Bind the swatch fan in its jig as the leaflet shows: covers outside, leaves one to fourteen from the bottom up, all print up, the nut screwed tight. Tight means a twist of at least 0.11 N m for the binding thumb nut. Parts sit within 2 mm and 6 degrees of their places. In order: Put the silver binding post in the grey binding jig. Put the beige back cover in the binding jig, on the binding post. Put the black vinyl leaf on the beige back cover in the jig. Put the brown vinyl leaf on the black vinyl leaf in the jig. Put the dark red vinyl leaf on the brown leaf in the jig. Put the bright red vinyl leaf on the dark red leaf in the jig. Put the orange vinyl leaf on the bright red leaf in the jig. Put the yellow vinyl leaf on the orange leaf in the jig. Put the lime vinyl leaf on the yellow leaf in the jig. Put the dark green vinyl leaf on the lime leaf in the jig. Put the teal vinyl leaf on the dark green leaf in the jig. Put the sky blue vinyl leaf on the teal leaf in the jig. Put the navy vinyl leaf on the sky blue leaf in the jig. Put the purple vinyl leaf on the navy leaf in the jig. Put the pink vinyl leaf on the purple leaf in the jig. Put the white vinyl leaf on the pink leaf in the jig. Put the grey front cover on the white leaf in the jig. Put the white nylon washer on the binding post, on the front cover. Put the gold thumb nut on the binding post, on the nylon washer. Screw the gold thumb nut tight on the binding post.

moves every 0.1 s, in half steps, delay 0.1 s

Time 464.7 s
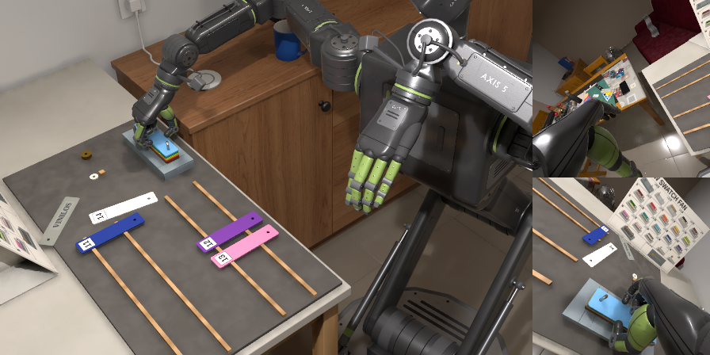C541 R420766592502600500418502443018t517523607i517569608m506544566r490542558l479541553e498708652 L530693465500600500567499574096t515512623i521394624m504394625r487393622l472396602e605665438

Rt500495500i500504500
Rt498492500i499510499m500500502r500500502l500500501
Ri499508499m500500506r500499504l501498503
Rt499497500m500500506l500499502
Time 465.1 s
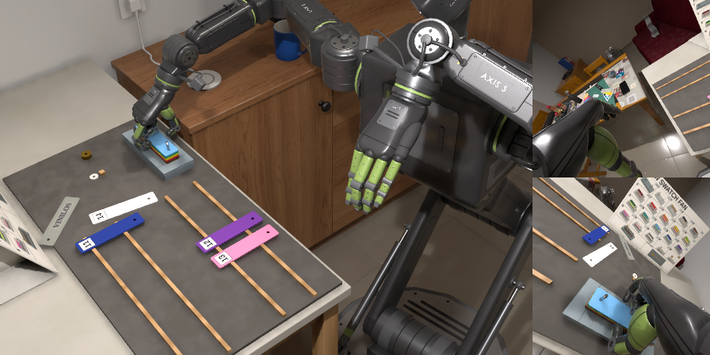C541 R420766592502600500418502443030t516516607i516577608m506544567r490542559l478541553e498708652 L530693465500600500567499574096t515512623i521394624m504394625r487393622l472396602e605665438

Rm500500506l501498504
Rm500500504r500500502l501498503
Rm500500503r500500502l501498503
Rm500500502r500500502l500500502
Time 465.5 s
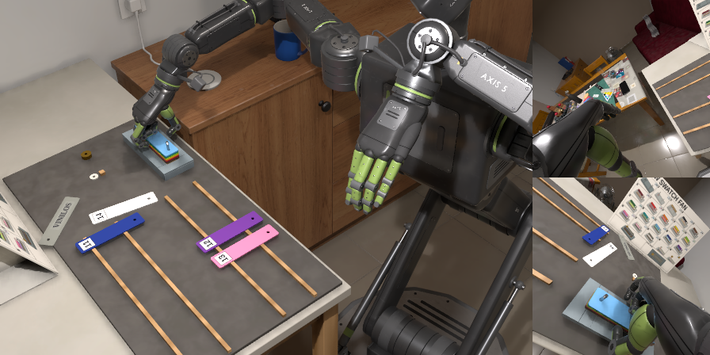C541 R420766592502600500418502443031t515515607i516578607m506544573r490541563l479538557e498708652 L530693465500600500567499574096t515512623i521394624m504394625r487393622l472396602e605665438

Rr500500502
Rr500500502l500500501
Rl500500501
Rr500499501l500500501
Rr500499501
hold
R501494498
R503488497500500502500
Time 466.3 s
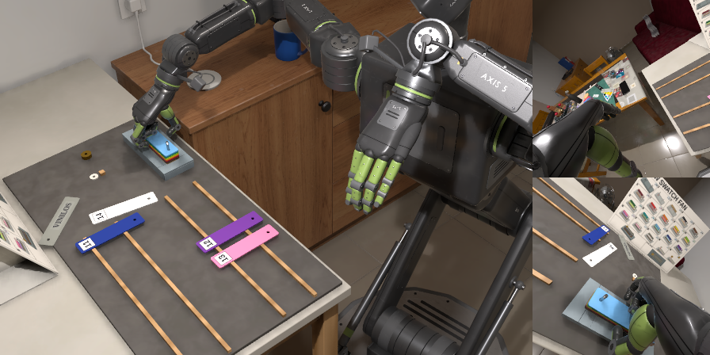C541 R420766592502600500418502443031t515515607i516578607m506544574r490540566l479539559e498708652 L530693465500600500567499574096t515512623i521394624m504394625r487393622l472396602e605665438

R502482493500496502500
R499478488500492502500
R494480475499484502500
R490488461500474502500
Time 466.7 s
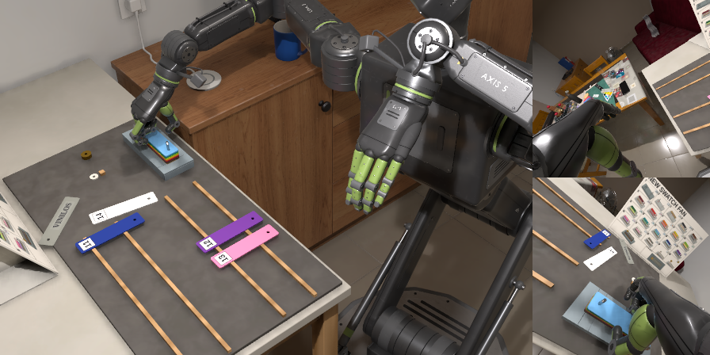C541 R419762590500600500422500437031t515515607i516578607m506544574r490540566l479539559e497708651 L530693465500600500567499574096t515512623i521394624m504394625r487393622l472396602e605665438

R488496452500466500500
R487502450500464500500e453516477
R487504450500464500500
R489504447500464500500
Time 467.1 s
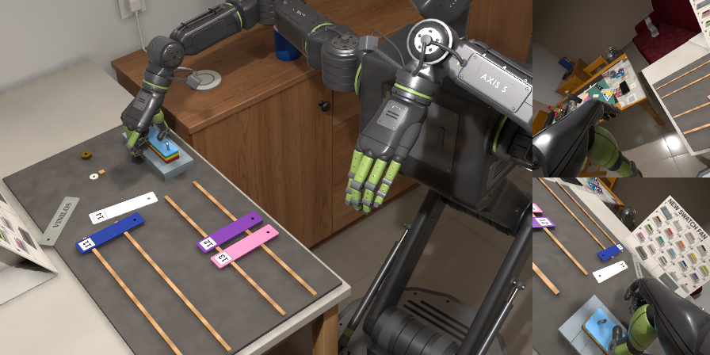C541 R416762579500600500441500419031t515515607i516578607m506544574r490540566l479539559e487710646 L530693465501600500567499574096t515512623i521394624m504394625r487393622l472396602e605666438

R489504447500464500500
R489504447500464500500
R487502450500464500500
R487502450500464500500
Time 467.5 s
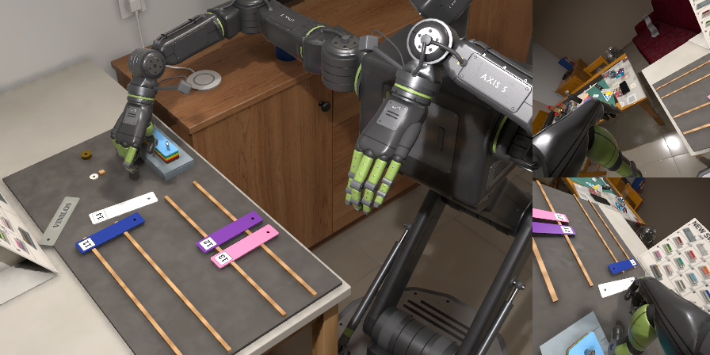C541 R413763568500600500466500406031t515515607i516578607m506544574r490540566l479539559e476711639 L530693465500600500567499574096t515512623i521394624m504394625r487393622l472396602e605666438

R489504449500464500500
R489504449500464500500
R489504449500464500500
R489504449500464500500
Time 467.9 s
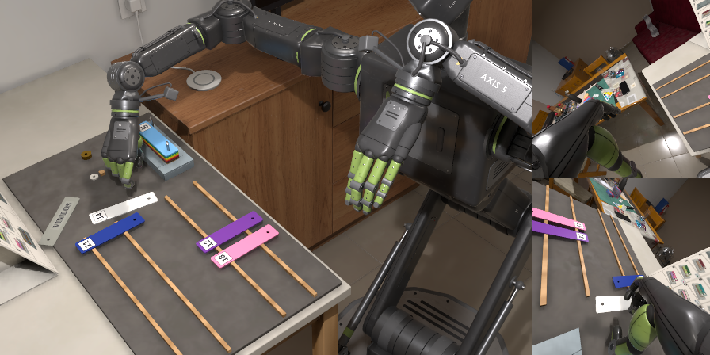C541 R410765557500600500493500400031t515515607i516578607m506544574r490540566l479539559e466711628 L530693465500600500567499574096t515512623i521394624m504394625r487393622l472396602e605666438

R487502450500466500500
R487502450500464500500
R489502449500464500500
R489502449500464500500
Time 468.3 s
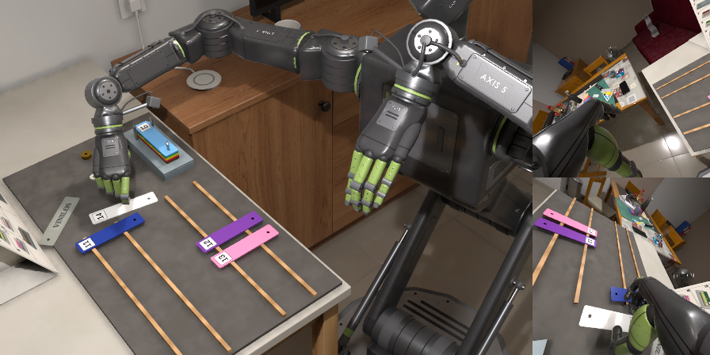C541 R407766545500600500520500402031t515515607i516578607m506544574r490540566l479539559e457711614 L530693465501600500567499574096t515512623i521394624m504394625r487393622l472396602e605666438

R489502449500464500500
R489502449500464500500e470500415
R490502451500466500500
R490500453500466500500
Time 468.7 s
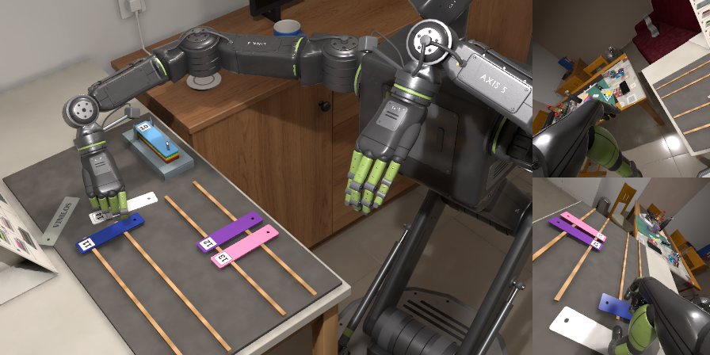C541 R404767534500600499545499411031t515515607i516578607m506544574r490540566l479539559e450712596 L530693465501600500567499574096t515512623i521394624m504394625r487393622l472396602e605665438

R492502461502472500500
R495500472502480501500
R500498485500490502500
hold
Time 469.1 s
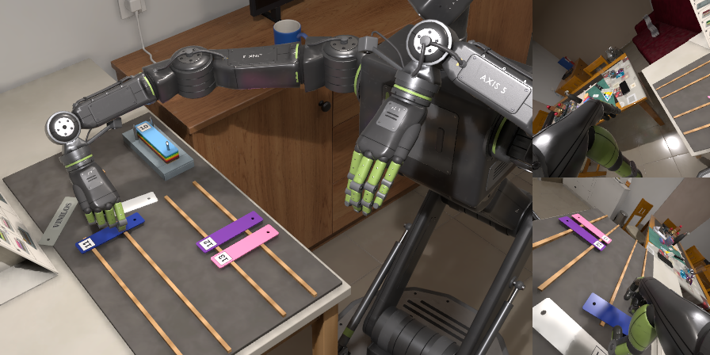C541 R402768528500600500559500419031t515515607i516578607m506544574r490540566l479539559e449713582 L530693465501600500567499574096t515512623i521394624m504394625r487393622l472396602e605665438

R502496501500500500500
hold
hold
hold
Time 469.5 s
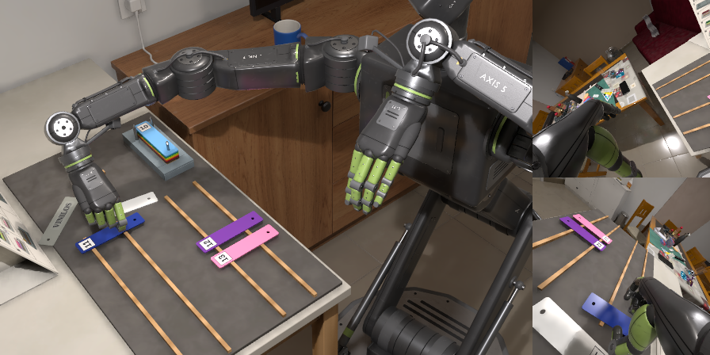C541 R402768528500600500559500419031t515515607i516578607m506544574r490540566l479539559e449713581 L530693465501600500567499574096t515512623i521394624m504394625r487393622l472396602e605665438

hold
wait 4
R504496501
hold
hold
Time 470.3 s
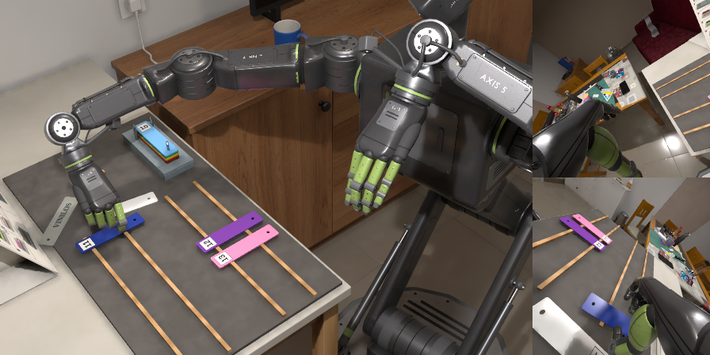C541 R402768528500600500559500419031t515515607i516578607m506544574r490540566l479539559e449713581 L530693465501600500567499574096t515512623i521394624m504394625r487393622l472396602e605665438

R502498501
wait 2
R500508500
R498518500
R498528499
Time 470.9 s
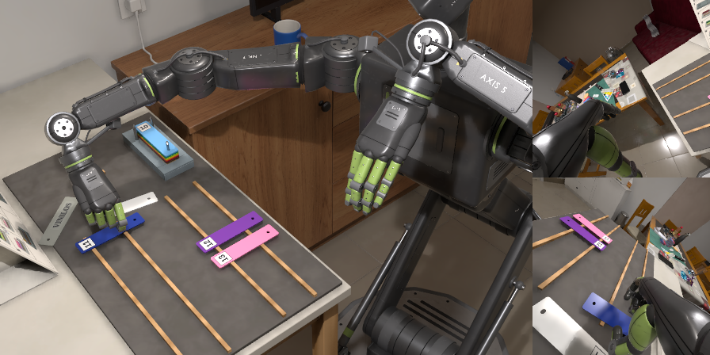C541 R402769528500600500559500419031t515515607i516578607m506544574r490540566l479539559e449714581 L530693465501600500567499574096t515512623i521394624m504394625r487393622l472396602e605665438

R498530499
R500524498
R502514500
hold
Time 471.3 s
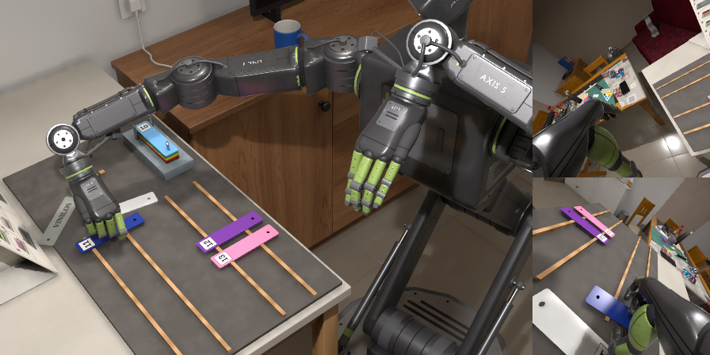C541 R401775528500600500559500419031t515515607i516578607m506544574r490540566l479539559e449717577 L530693465501600500567499574096t515512623i521394624m504394625r487393622l472396602e605665438

hold
hold
Rt501504499i500495500
hold
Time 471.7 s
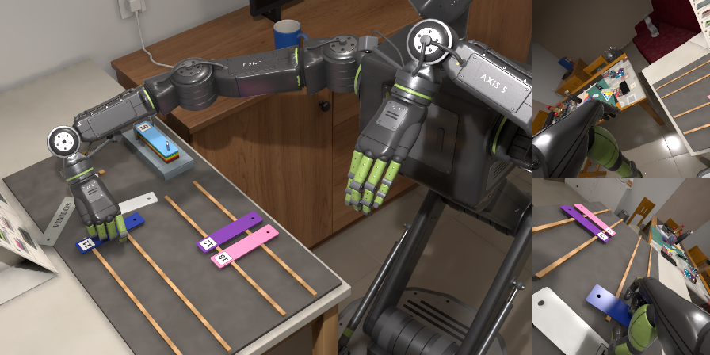C541 R401776528500600500559500419030t516516607i516578607m506544574r490540566l479539559e449717578 L530693465501600500567499574096t515512623i521394624m504394625r487393622l472396602e605665438

Rt501504499i501495500
Rt501505500i501495500
Ri501495500
Ri500495500
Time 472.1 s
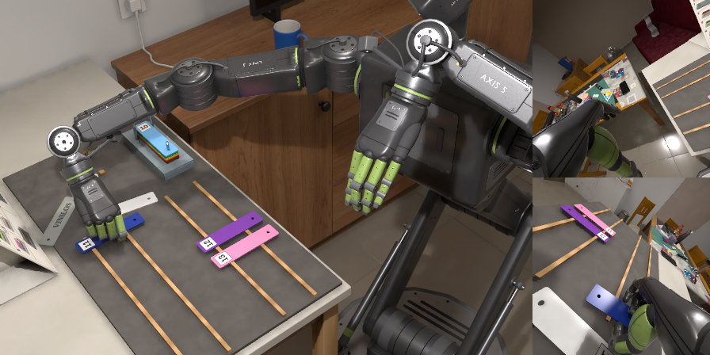C541 R401776528500600500559500419020t517522607i517571607m506544574r490540566l479539559e449717578 L530693465501600500567499574096t515512623i521394624m504394625r487393622l472396602e605665438

Ri500495500
R502498501t500498500i500499500
Rt500501499i501498499m500500499r500500499l500501499
Rm500500497r500500497l501501498
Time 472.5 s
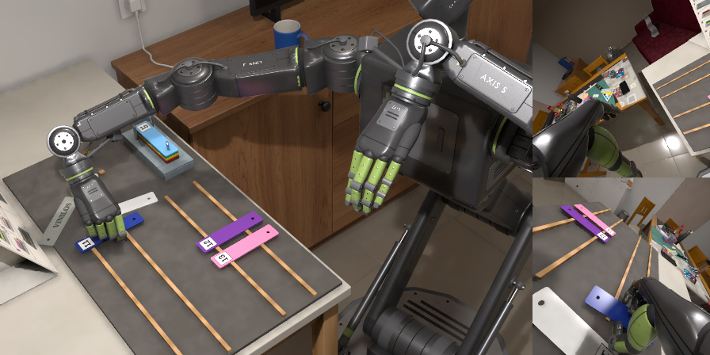C541 R401776528500600500559500419020t517521607i517568608m506544574r490540566l478539559e449717577 L530693465501600500567499574096t515512623i521394624m504394625r487393622l472396602e605665438

Rt500505499i501496499l501500497
Rt500504499m500500497r500500497l501500497
Rm500500497r500500497
Ri500495499m500500497r500501498
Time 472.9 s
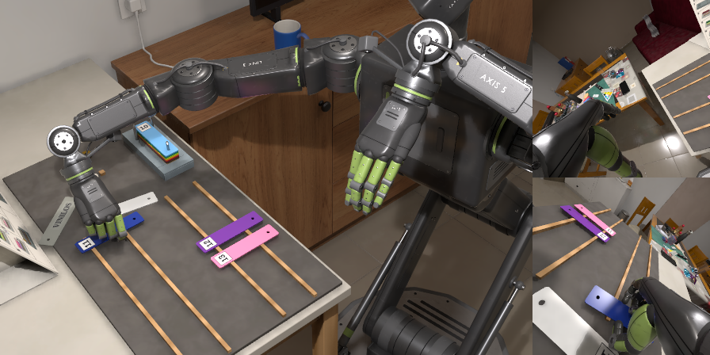C541 R401776528500600500559500419019t517523607i518569608m506544570r490540562l479539556e449717577 L530693465501600500567499574096t515512623i521394624m504394625r487393622l472396602e605665438

Rm500500497l500501499
hold
Rr499501499
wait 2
R504492499
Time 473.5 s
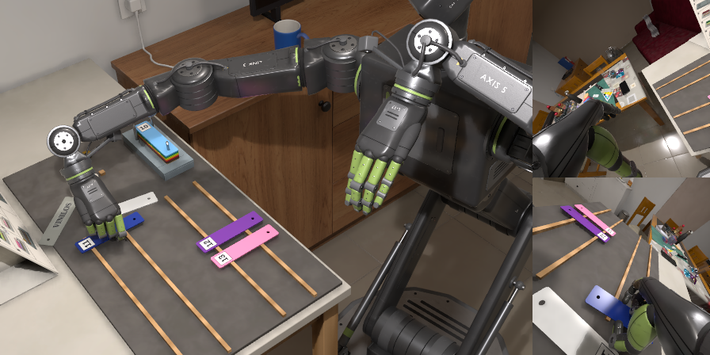C541 R401776528500600500559500419018t517523607i517569608m506544567r490541560l479540555e449717577 L530693465501600500567499574096t515512623i521394624m504394625r487393622l472396602e605665438

R504486501499500502500
R504474509499506502500
R507466521500514502500
R511464534500522500500t500504498i501494497m500500499r500501498l500500499e506476575
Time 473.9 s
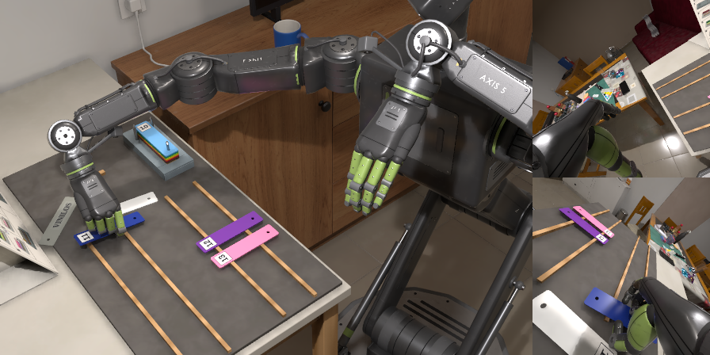C541 R401772530499600500555501417018t517523607i517569608m506544567r490541560l479540555e449715585 L530693465501600501567499574096t515512623i521394624m504394625r487393622l472396602e605665438

R516468546500530500500e510474590
R517472549498534500500t500505498i501492497m500500497r500501497l500501498e520482596
R517474551498536500500
R515472552500536500500
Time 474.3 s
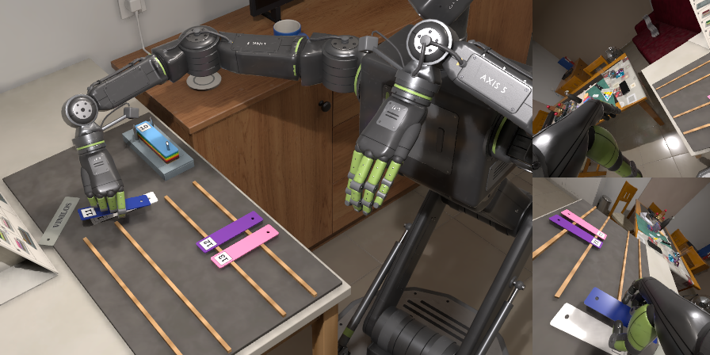C541 R404766539499600500537500407018t517523607i517569608m506544565r490542558l478541553e451711600 L530693465501600500567499574096t515512623i521394624m504394625r487393622l472396602e605666438

R516476554500536500500m500501498r500501498l500501498
R516478554500536500500
R516480554500538500500
R518482553500538500500
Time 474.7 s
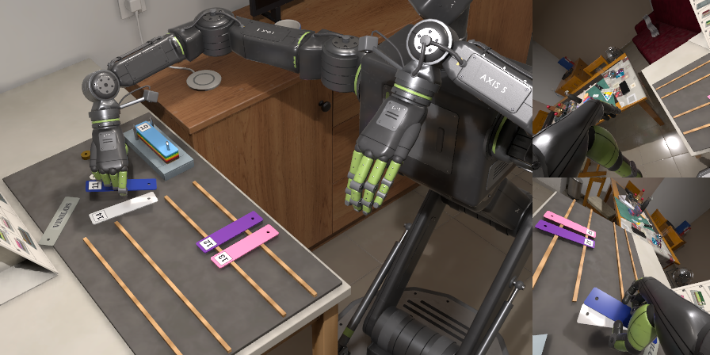C541 R407761552500600500506500400019t517523607i517568608m506545563r490543556l478542551e461710622 L530693465501600500567499574096t515512623i521394624m504394625r487393622l472396602e605666438

R517486551500536500500
R515486552500536500500
R516488554500536502500
R516488554500536502500
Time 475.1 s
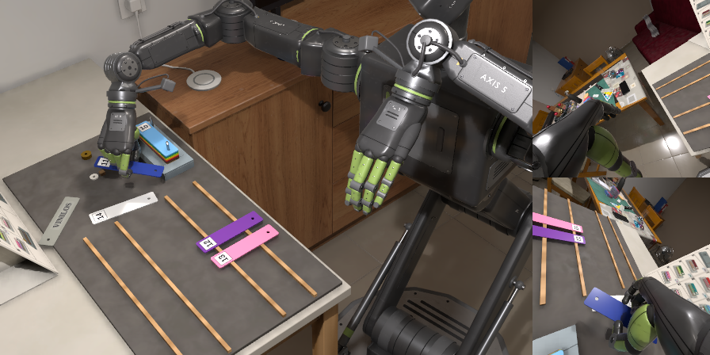C541 R411759564499600500478500402019t517523607i517568608m506545563r490543556l478542551e471711634 L530693465501600500567499574096t515512623i521394624m504394625r487393622l472396602e605666438

R518488553500536500500
R518488553500536500500
R515488552500536500500
R515488552500536500500e550506533
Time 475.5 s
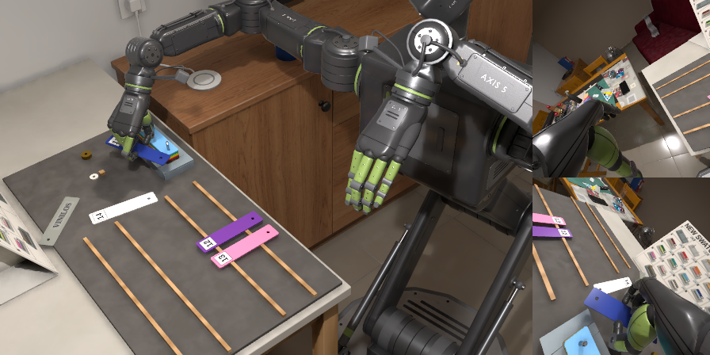C541 R413757574499600500455500411019t517523607i517568608m506545563r490543556l478542551e480711641 L530693465501600500567499574096t515512623i521394624m504394625r487393622l472396602e605666438

R515488552500536500500
R515488552500536500500
R515490552502536500500
R514492546502532501500
